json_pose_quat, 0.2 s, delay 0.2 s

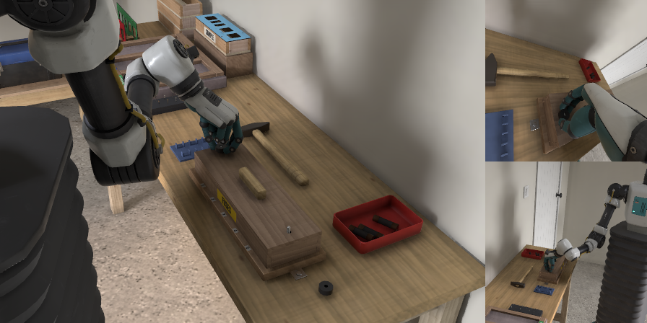R 418 -385 881, 1 0 -100, -34 -94 0, 15, tips 13 32 124, 24 62 125, 6 63 124, -10 43 56, -22 42 51. Base. Camera -588 -323 1504, 83 -9 -55, -10 -99 1
{"arm": {"position": [0.418, -0.385, 0.881], "rotation": [0.001, -0.985, 0.174, -0.004], "gripper": 0.015, "thumb": [0.013, 0.032, 0.124], "index": [0.024, 0.062, 0.125], "middle": [0.006, 0.063, 0.124], "ring": [-0.010, 0.043, 0.056], "little": [-0.022, 0.042, 0.051]}, "base": [0.000, 0.000, 0.000]}

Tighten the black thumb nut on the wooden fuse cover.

{"arm": {"position": [0.417, -0.386, 0.881], "rotation": [0.001, -0.985, 0.175, -0.003], "gripper": 0.018, "thumb": [0.013, 0.029, 0.123], "index": [0.024, 0.064, 0.125], "middle": [0.006, 0.065, 0.124], "little": [-0.021, 0.041, 0.052]}}
